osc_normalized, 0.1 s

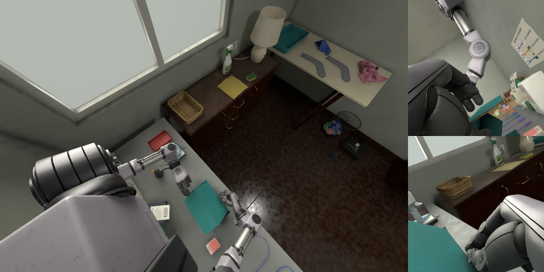R 277 -15 93, -46 71 -54, 81 58 7, 0, tips 16 44 122, 21 53 126, 5 49 124, -11 41 61, -27 39 55. L 136 130 204, -12 -80 -59, 6 59 -80, 34, tips 15 -21 124, 23 -71 125, 5 -70 125, -11 -41 65, -27 -38 59. Base. Camera 198 46 1011, 26 31 -91, 77 -64 0

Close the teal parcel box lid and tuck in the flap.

[0.000, 0.000, 0.000, 0.000, 0.000, 0.000, 1.00, 0.000, -0.007, -0.003, 0.000, 0.000, 0.000, 0.000, 0.000, 0.000, 0.000, 0.000, 0.000, 0.000, 0.000, 0.000, 0.005, -0.005, 0.016, 0.022, 0.078, 0.072, -0.10, 0.001, 0.023, 0.000, 0.001, -0.020, 0.000, 0.000, -0.023, 0.000, 0.000, 0.000, 0.000, 0.000, 0.000, 0.000, 0.000, 0.000, 0.000]
